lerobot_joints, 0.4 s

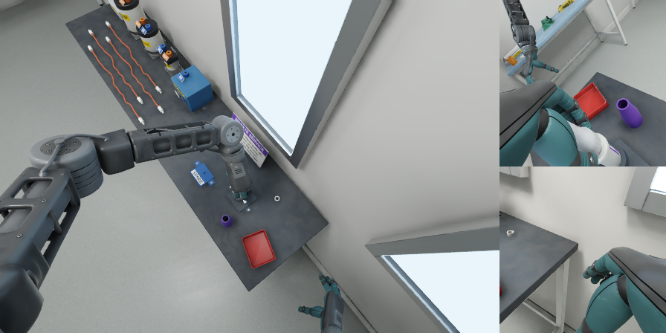R joints -56 21 -14 112 -50 -19 102, 177 -200 67, 17 39 -91, 91 -42 -1, 96, tips 15 -12 123, 21 106 124, 4 106 125, -13 107 122. L joints 55 31 -88 76 102 -75 -109, 421 113 160, 2 -2 -100, 82 57 1, 26, tips 15 -23 124, 24 -64 126, 6 -64 125, -10 -41 57. Torso joints 555. Base. Camera 214 15 933, 35 10 -93, 27 -96 0
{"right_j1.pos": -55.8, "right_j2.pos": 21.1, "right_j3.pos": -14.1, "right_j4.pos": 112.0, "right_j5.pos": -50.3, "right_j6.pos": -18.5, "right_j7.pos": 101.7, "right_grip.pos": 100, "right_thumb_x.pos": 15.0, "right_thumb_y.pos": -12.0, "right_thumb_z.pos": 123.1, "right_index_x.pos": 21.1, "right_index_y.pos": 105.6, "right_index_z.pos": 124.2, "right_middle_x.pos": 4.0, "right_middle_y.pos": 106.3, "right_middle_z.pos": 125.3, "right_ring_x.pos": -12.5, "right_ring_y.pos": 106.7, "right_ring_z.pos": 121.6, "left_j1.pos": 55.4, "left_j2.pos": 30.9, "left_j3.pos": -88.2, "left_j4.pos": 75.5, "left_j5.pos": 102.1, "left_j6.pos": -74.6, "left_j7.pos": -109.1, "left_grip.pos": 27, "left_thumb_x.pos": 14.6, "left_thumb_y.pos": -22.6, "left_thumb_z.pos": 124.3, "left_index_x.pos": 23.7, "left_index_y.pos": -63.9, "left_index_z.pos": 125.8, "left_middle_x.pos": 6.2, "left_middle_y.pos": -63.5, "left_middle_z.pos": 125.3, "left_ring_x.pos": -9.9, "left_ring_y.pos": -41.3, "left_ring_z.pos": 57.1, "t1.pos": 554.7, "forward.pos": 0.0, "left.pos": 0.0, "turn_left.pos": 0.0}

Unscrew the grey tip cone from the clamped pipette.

{"right_j1.pos": -55.7, "right_j2.pos": 20.9, "right_j3.pos": -14.1, "right_j4.pos": 111.8, "right_j5.pos": -50.4, "right_j6.pos": -18.5, "right_j7.pos": 101.7, "right_grip.pos": 100, "right_thumb_x.pos": 14.9, "right_thumb_y.pos": -12.0, "right_thumb_z.pos": 123.1, "right_index_x.pos": 21.1, "right_index_y.pos": 105.6, "right_index_z.pos": 124.3, "right_middle_x.pos": 3.9, "right_middle_y.pos": 106.3, "right_middle_z.pos": 125.3, "right_ring_x.pos": -12.6, "right_ring_y.pos": 106.7, "right_ring_z.pos": 121.6, "left_j1.pos": 48.7, "left_j2.pos": 44.8, "left_j3.pos": -85.3, "left_j4.pos": 92.3, "left_j5.pos": 94.1, "left_j6.pos": -43.4, "left_j7.pos": -64.4, "left_grip.pos": 12, "left_thumb_x.pos": 16.0, "left_thumb_y.pos": -38.6, "left_thumb_z.pos": 121.2, "left_index_x.pos": 22.1, "left_index_y.pos": -54.3, "left_index_z.pos": 123.6, "left_middle_x.pos": 5.5, "left_middle_y.pos": -56.4, "left_middle_z.pos": 122.4, "left_ring_x.pos": -9.9, "left_ring_y.pos": -43.0, "left_ring_z.pos": 55.6, "t1.pos": 555.5, "forward.pos": 0.1, "left.pos": 0.1, "turn_left.pos": 0.0}
